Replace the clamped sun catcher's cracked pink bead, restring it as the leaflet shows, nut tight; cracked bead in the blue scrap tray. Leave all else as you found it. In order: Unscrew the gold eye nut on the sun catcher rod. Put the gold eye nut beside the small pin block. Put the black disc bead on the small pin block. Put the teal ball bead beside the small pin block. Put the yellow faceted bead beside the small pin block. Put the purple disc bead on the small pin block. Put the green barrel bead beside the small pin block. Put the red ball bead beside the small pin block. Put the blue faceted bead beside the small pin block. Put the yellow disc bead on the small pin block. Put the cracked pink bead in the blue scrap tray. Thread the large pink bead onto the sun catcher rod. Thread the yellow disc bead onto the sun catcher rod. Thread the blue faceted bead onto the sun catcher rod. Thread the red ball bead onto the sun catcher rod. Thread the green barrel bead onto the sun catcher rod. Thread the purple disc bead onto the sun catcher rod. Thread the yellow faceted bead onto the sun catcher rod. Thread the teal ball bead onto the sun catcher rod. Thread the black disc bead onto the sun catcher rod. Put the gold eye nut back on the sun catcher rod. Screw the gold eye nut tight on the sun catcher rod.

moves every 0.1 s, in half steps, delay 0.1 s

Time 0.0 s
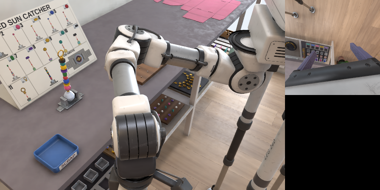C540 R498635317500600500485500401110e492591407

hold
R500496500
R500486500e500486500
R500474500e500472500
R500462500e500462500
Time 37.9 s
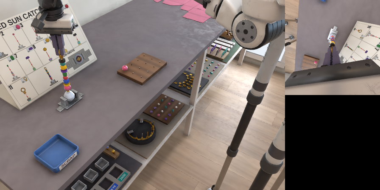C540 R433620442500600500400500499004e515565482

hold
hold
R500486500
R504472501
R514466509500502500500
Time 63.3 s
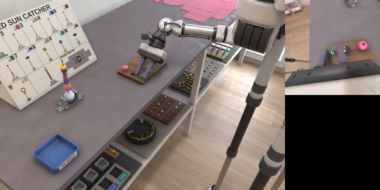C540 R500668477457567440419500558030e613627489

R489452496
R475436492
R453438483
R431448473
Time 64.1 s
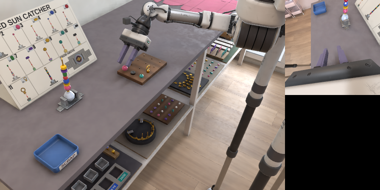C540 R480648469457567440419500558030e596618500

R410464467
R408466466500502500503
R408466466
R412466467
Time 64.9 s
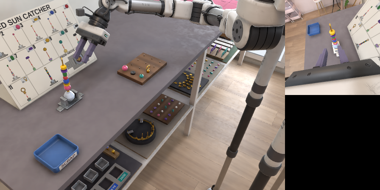C540 R443634453457567440419501558033e557608503

R462498456
R467498458
R476500469
R485502481
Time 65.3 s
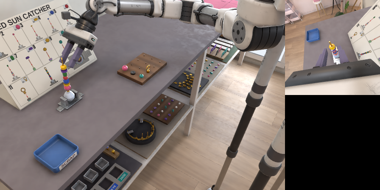C540 R434633443457567440419500559033e547606500

R494500492
hold
hold
hold
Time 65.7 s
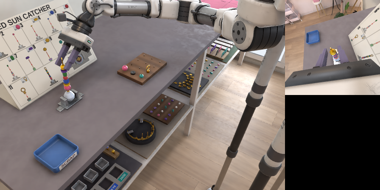C540 R432633440457567440419500559033e545605499

hold
R500500500500500500467
hold
hold
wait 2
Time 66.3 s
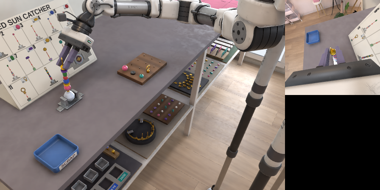C540 R432633440457567440419500559020e545605499

hold
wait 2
R500486500
R500470500
R501444498
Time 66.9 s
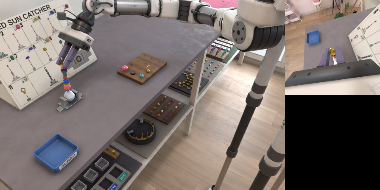C540 R432631440457567440419500559020e545605500

R500426500
R504430506
R512444514
R530468531
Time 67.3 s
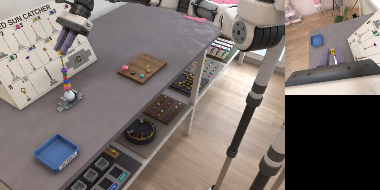C540 R433617441456567440419500559020e544597501

R548490547
R560512562
R566528568
R568540568
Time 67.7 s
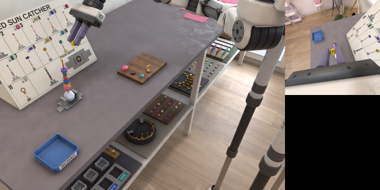C540 R444616453456567440419500559020e554598504

R568546568
R566550568
R565552565
R565552565500498500500
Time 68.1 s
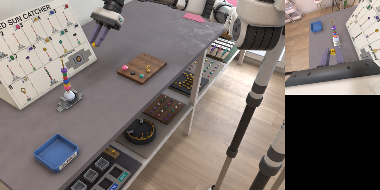C540 R459626468456567440419500559020e571606505

R565552565
R565554565
R562554567
R562554567
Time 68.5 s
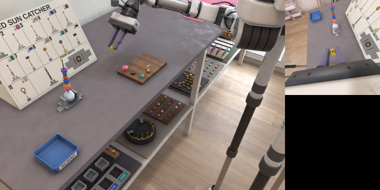C540 R473638482456567440419500558020e585613503

R561554564
R554558553
R545562544
R530560531
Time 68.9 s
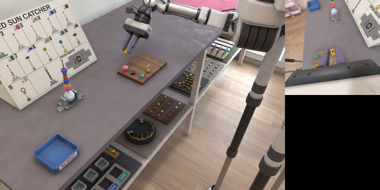C540 R485650495456567439419500558018e595619500

R517552518
R510538509
R504524506
R501512503
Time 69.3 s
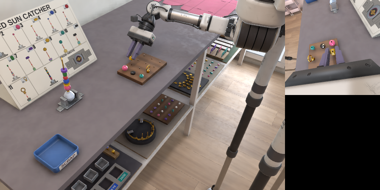C540 R489660499457567440419500558018e597623497

R500504500
hold
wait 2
R500502500
R500506500
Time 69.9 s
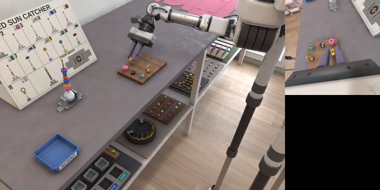C540 R489661499457567440419500558018e597624497

R501508498
R501510498
R500510500
R500510500
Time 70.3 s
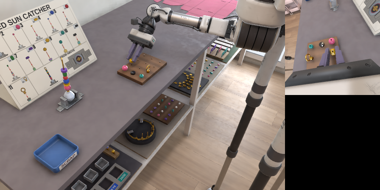C540 R489663499457567440419500558018e597624496

R500510500
R500510500
R500510500
R500510500
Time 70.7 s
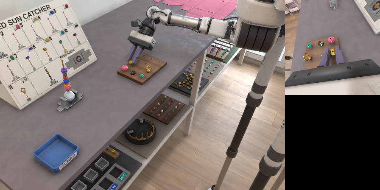C540 R489665499457567440419500558018e597625496

R500510500
R500510500
R500508500
hold
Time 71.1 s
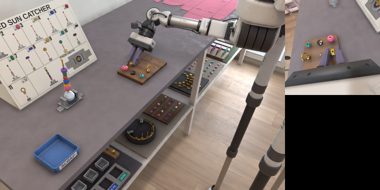C540 R489667499457567440419500558018e597626496

hold
R500500500
hold
hold
hold
R500500500500500500515
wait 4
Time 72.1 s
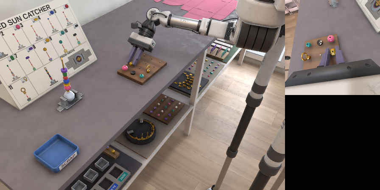C540 R489667499457567440419500558024e597626496

hold
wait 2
R500488500
R499474497
R492452491
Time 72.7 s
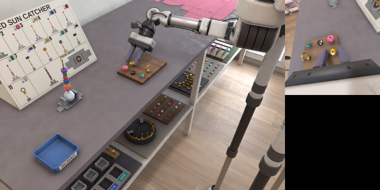C540 R489666499457567440419500558033e597626496

R481436481
R459440464
R441452447
R432462436
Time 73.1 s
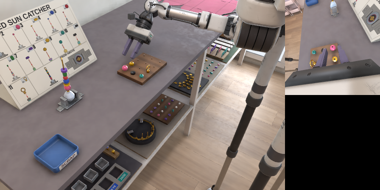C540 R485654495457567440419500558033e595621498

R427466432
R425468432
R425468432
R428468430
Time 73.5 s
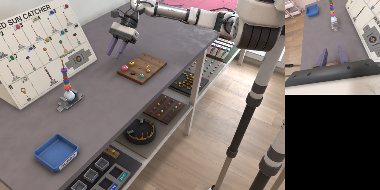C540 R469646480457567440419500558033e583618502

R428468430
R425470432
R427472432
R436476437
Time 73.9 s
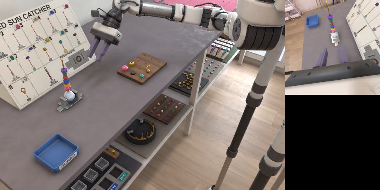C540 R453640464457567440419500558033e568614503

R445482442
R452488447
R458494448
R463498452
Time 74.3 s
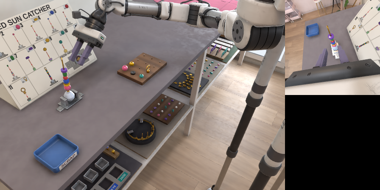C540 R440635451457567440419500558033e554610501

R468500456
R475500467
R485500481
R494500492
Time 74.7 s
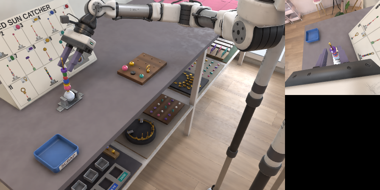C540 R433635441457567439419500558033e546609499

hold
hold
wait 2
R500500500500500500467
hold
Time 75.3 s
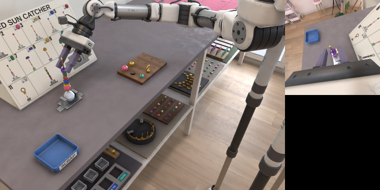C540 R433635440457567440419500558033e545609499

hold
hold
hold
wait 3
R500486500
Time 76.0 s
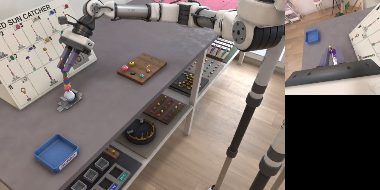C540 R433635440457567440419500558021e545609499

R500468500
R498442499
R500424500
R503422503
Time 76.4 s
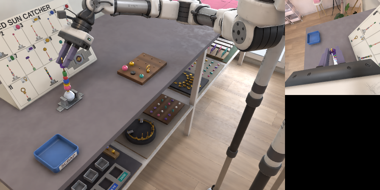C540 R432628440457567440419500558021e544605499

R510436509
R524460524
R537482541
R555504558
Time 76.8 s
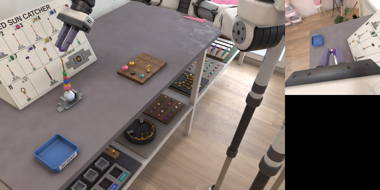C540 R435615443456567440419500558021e546598501

R566520570
R569532573
R569538573
R568542570
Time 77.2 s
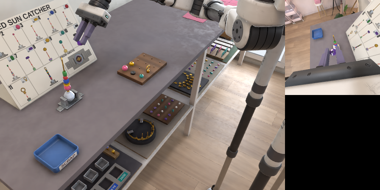C540 R448618457456567440419500559021e561603505

R566546570
R566546570
R566546570
R568548570
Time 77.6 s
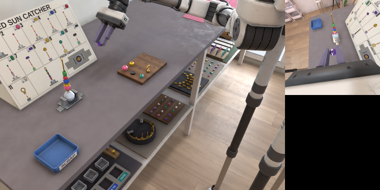C540 R463628473456567440419500558021e577610504

R568546570
R566546570
R566546570
R566546570
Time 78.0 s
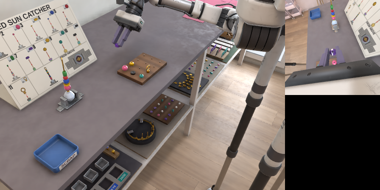C540 R477638489456567440419500558021e590616502

R564548569
R557554558
R546558546
R531558533
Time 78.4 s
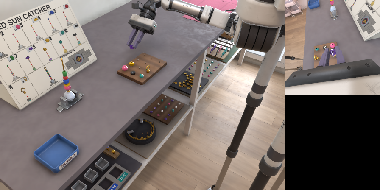C540 R491649503456567439419500558021e598620499

R519552521
R509540511
R504526506
R502512501
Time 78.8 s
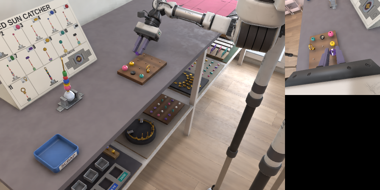C540 R496660509457567439419500558021e599623497

hold
hold
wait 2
R500502500
R500506500
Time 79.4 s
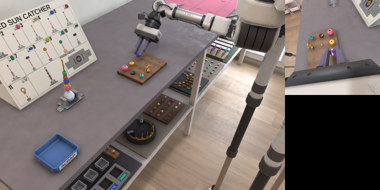C540 R496661509457567440419500558021e599624496

R500508500
R500510500
R500510500
R500510500
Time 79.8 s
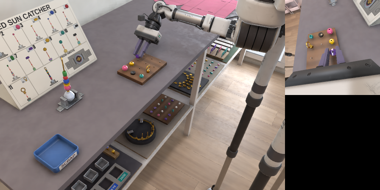C540 R496663509457567440419500558021e599624496

R500510500
R500510500
R500510500
R500510500
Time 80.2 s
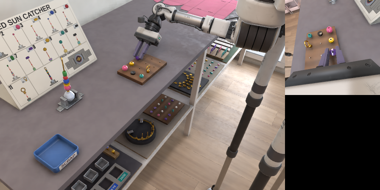C540 R496665509457567440419500558021e598625496

R500508500
R500508500
R500508500
hold
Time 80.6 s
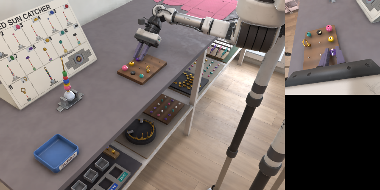C540 R496667509457567440419500558021e598626495

hold
R500502500500500500513
hold
hold
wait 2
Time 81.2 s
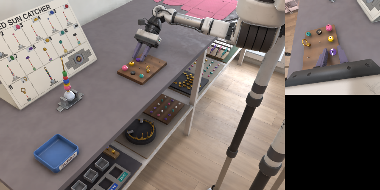C540 R496668509457567440419500558034e598626495

hold
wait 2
R500486500
R498468499
R492450493
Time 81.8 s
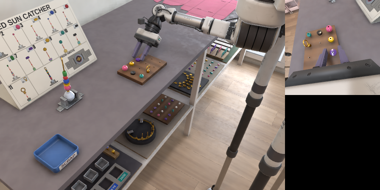C540 R496666509457567440419500558034e598626495

R481440481
R462446462
R445460444500500500497
R433472434500500500497
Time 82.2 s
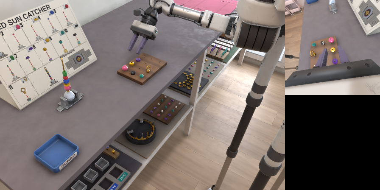C540 R490654503457567440419500558034e597622498

R430476431
R427478426
R427480426500500500497
R427480426
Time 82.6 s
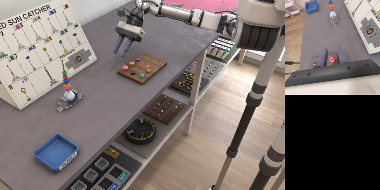C540 R475649487457567440419500558030e589621500

R427480428
R427480428
R427480428
R427480428499502502497
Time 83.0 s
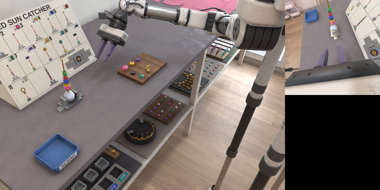C540 R459645471457567440419500558030e575619501

R429480428
R437484435
R448488441
R455494445500500500500
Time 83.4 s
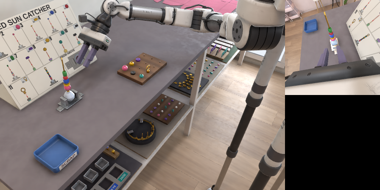C540 R444641455457567440419500559027e560616501

R458496448
R463498452
R467500458
R477502467
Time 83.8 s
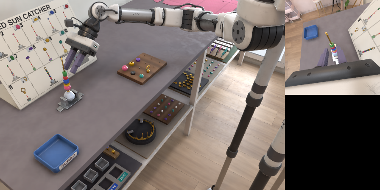C540 R435640444457567440419500558027e550614499

R486500479
hold
hold
R500500500
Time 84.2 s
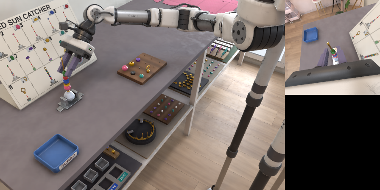C540 R433640440457567440419500558027e545613497

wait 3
R499500502
R499500502500500500473
hold
hold
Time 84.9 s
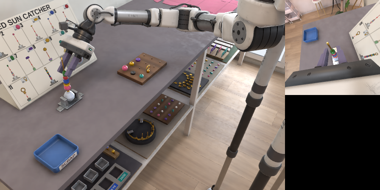C540 R432640441457567440419500559027e545613497

hold
hold
hold
hold
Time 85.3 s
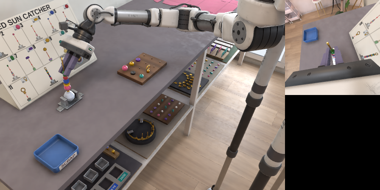C540 R432640441457567440419500559014e545613497

hold
R498488499
R498470499
R500444500
R500422500
